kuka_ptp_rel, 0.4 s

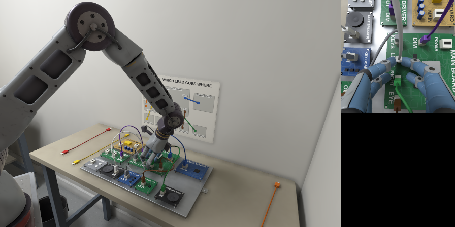R joints 7 39 105 25 54 -52, 794 30 48, -20 37 -91, 89 46 -1, 5, tips 20 -9 146, 18 12 145, -18 25 146, -18 -24 147. Torso joints 369. Base. Camera 435 -581 531, 57 74 -35, 80 -60 3

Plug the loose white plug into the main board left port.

PTP_REL {A1 -0.92, A2 -0.30, A3 1.13, A4 -1.55, A5 -3.06, A6 1.53}
GRIP(0.0)
